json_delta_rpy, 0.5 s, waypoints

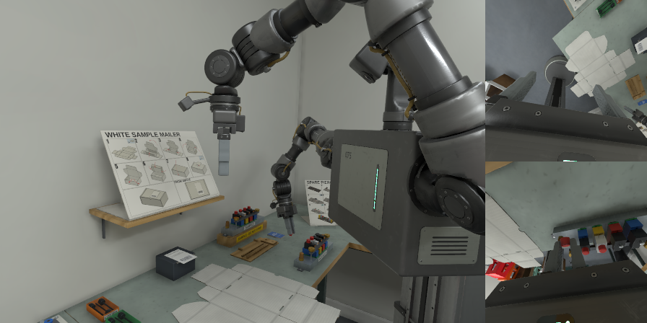R 127 -598 132, -18 31 -93, -68 -73 -11, 17. L 457 9 517, 0 0 -100, 0 -100 0, 110. Camera 467 640 605, -8 -99 -12, -100 8 3

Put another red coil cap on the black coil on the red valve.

{"right": {"position": {"x": -105.0, "y": -47.7, "z": 6.4}, "rotation": {"roll": 11.9, "pitch": 19.9, "yaw": 6.4}, "grip": 0.07}, "left": {"position": {"x": 0.2, "y": 0.0, "z": 0.0}, "rotation": {"roll": 0.0, "pitch": 0.0, "yaw": 0.1}}}
